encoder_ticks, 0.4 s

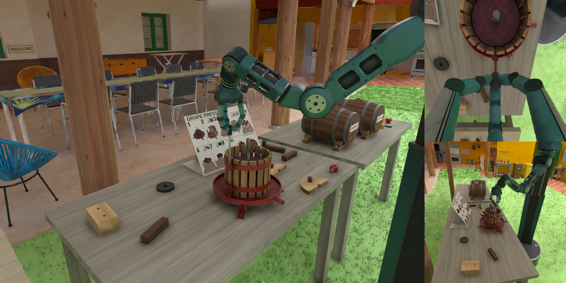R joints 37 40 82 -32 -95 -138, 464 -365 325, -2 -1 -100, 1 100 -1, 10, tips 0 -14 151, 13 8 151, -9 5 151. Torso joints 811. Base. Camera 787 550 619, -26 -91 -34, -96 28 -1
2467,2504,2978,1681,968,481,10,0,-14,151,13,8,151,-9,5,151,811,0,0,2048

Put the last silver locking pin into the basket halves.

2467,2494,2963,1681,990,494,23,1,13,133,-20,-15,119,20,-10,128,811,0,0,2048
